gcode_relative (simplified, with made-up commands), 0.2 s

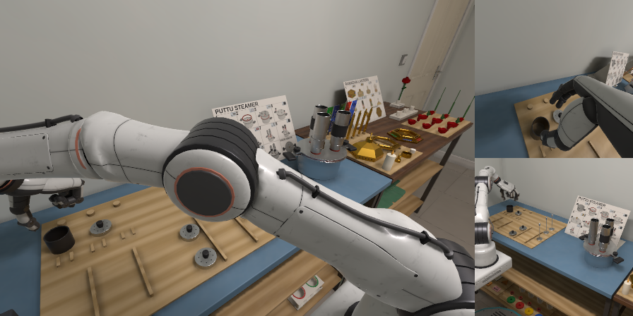R 721 470 139, 19 16 -97, 65 -76 0, 72, tips 21 20 176, 34 113 178, 9 114 178, -14 57 93, -30 55 85. Base. Camera 79 341 571, 70 -51 -50, -58 -82 2

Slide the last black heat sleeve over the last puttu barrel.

G91 G1 X2.9 Y11.7 Z-20.9 A0.3 B-0.2 C-0.3 S71.6
